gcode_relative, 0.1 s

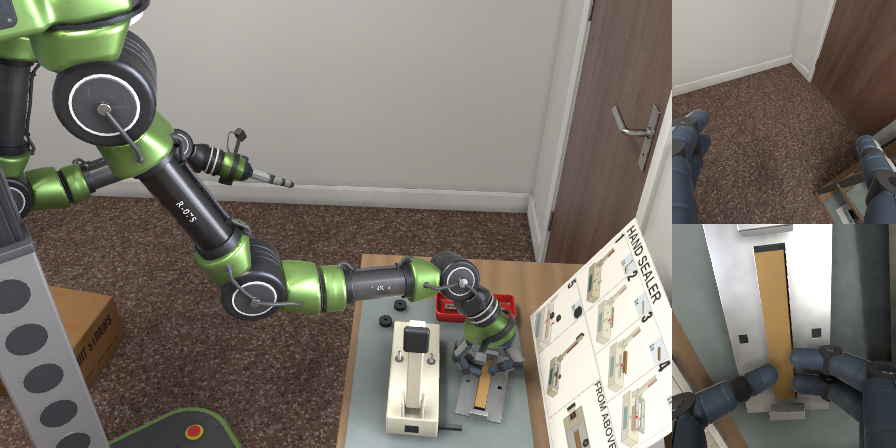R 578 -451 16, 1 -2 -100, -64 77 -3, 9, tips 0 -13 128, 12 13 131, -12 13 130. L 470 206 157, 78 26 -57, 31 -95 0, 126, tips 0 75 145, 12 -74 147, -12 -74 147. Base. Camera -88 -1039 1010, 41 69 -60, 84 -54 -3

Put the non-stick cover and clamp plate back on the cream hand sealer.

T1 G91 G1 X-0.4 Y0.1 Z0.5 A0.0 B0.0 C0.0 S0.0
T1 M100 (thumb) 0.0 1.0 -0.5
